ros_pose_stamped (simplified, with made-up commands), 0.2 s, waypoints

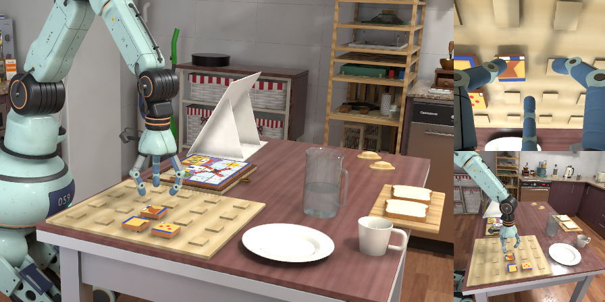R 393 -191 72, -1 1 -100, 60 80 1, 65, tips 0 -40 146, 35 20 146, -35 21 146. Base. Camera 852 -1445 527, -22 94 -26, 97 23 4
pose: {position: {x: 0.3935, y: -0.1906, z: 0.0721}, orientation: {x: -0.318, y: -0.948, z: -0.005, w: 0.006}}
gripper: {position: 0.0649}
thumb: {thumb_x: 0.0000, thumb_y: -0.0403, thumb_z: 0.1460}
index: {index_x: 0.0352, index_y: 0.0200, index_z: 0.1462}
middle: {middle_x: -0.0350, middle_y: 0.0206, middle_z: 0.1464}
base: {forward: 0.0000, left: 0.0000, turn_left: 0.000}

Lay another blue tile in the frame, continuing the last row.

pose: {position: {x: 0.3976, y: -0.2186, z: 0.0591}, orientation: {x: -0.335, y: -0.942, z: -0.002, w: 0.003}}
gripper: {position: 0.0657}
thumb: {thumb_x: 0.0000, thumb_y: -0.0402, thumb_z: 0.1460}
index: {index_x: 0.0349, index_y: 0.0201, index_z: 0.1462}
middle: {middle_x: -0.0351, middle_y: 0.0207, middle_z: 0.1464}
